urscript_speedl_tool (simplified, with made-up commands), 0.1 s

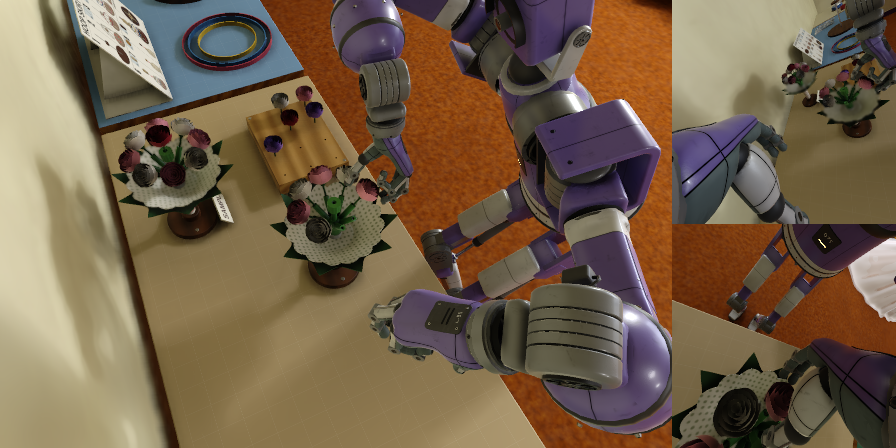R 64 735 581, -52 82 -25, 85 53 -4, 66, tips 15 6 125, 24 87 125, 7 87 125, -10 40 65. L 105 561 208, 0 100 0, 86 0 -51, 80, tips 15 1 124, 24 -94 125, 6 -94 125, -10 -40 66. Base. Camera 984, 0 83 56, 100 0 0

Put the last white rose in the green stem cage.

right: speedl(in_tool([0.006, 0.003, -0.016, 0.00, 0.00, 0.00]), a=5)
right: rq_move(79)
right: set_thumb([0.000, 0.000, 0.000])
right: set_index([0.000, 0.000, 0.000])
right: set_middle([0.000, 0.000, 0.000])
right: set_ring([0.000, 0.000, 0.000])
left: speedl(in_tool([0.000, 0.000, 0.000, 0.00, 0.00, 0.00]), a=5)
left: rq_move(43)
left: set_thumb([0.000, 0.000, 0.000])
left: set_index([0.000, 0.000, 0.000])
left: set_middle([0.000, 0.000, 0.000])
left: set_ring([0.000, 0.000, 0.000])
set_base([0.000, 0.000, 0.00])
